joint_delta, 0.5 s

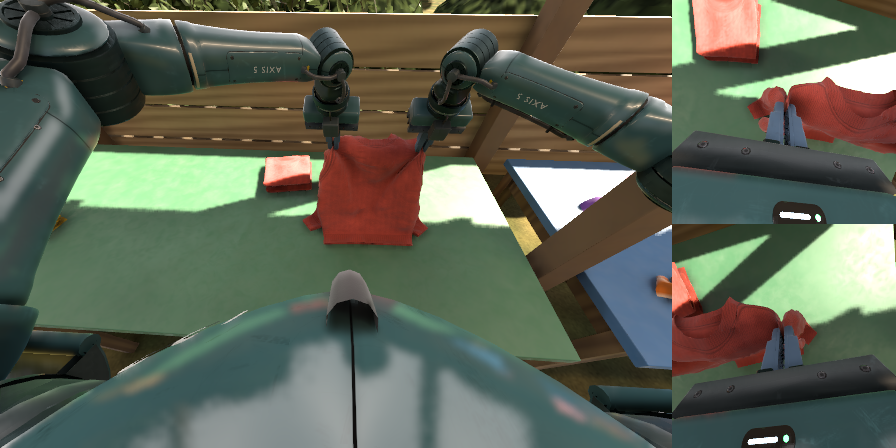R joints 88 35 -82 85 -109 83 -130, 600 -179 266, 37 -1 -93, -1 -100 0, 4. L joints 104 12 -107 71 -91 71 -120, 606 36 262, 36 0 -93, -1 -100 0, 4. Torso joints 452. Base. Head 3 52. Camera 105 4 574, 62 3 -78, 5 -100 0

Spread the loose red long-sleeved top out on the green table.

R536509514512472490501499 L551497492508478481519497 T499 B500500500
